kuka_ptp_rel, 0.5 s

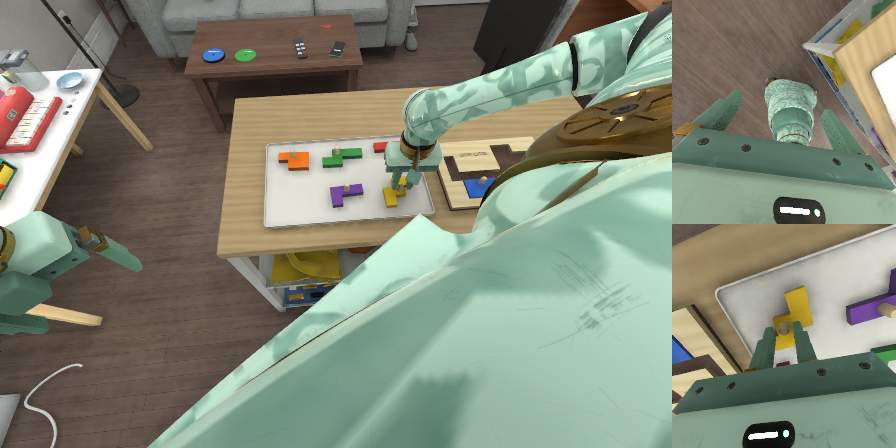R joints 49 86 -81 116 85 -67 -85, 303 -429 44, 0 0 -100, 64 77 0, 26. L joints 71 36 -63 122 134 -142 135, 389 143 237, 0 0 -100, 0 -100 0, 110. Torso joints 352. Head -41 62. Camera 109 -43 589, 35 -31 -88, -66 -75 0

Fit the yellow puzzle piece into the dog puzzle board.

R: PTP_REL {A1 -0.83, A2 -1.09, A3 -0.48, A4 -1.19, A5 -1.39, A6 1.26, A7 -0.02}
